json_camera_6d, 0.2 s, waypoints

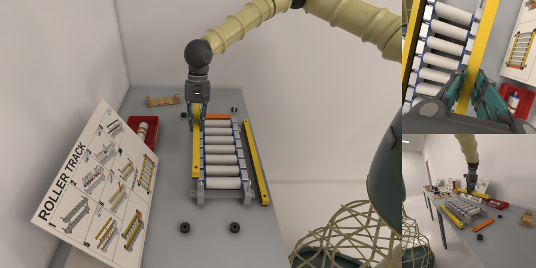R -15 -35 851, -3 89 46, -100 -2 -2, 20. Base. Camera 665, 2 -77 -63
{"arm": {"position": [-0.015, -0.035, 0.851], "rotation": [0.011, 0.457, -0.889, -0.999, -0.024, -0.025], "gripper": 0.020}, "base": [0.000, 0.000, 0.000]}

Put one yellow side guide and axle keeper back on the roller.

{"arm": {"position": [-0.001, -0.031, 0.856], "rotation": [0.007, 0.456, -0.890, -1.000, -0.024, -0.020], "gripper": 0.000}, "base": [0.000, 0.000, 0.000]}
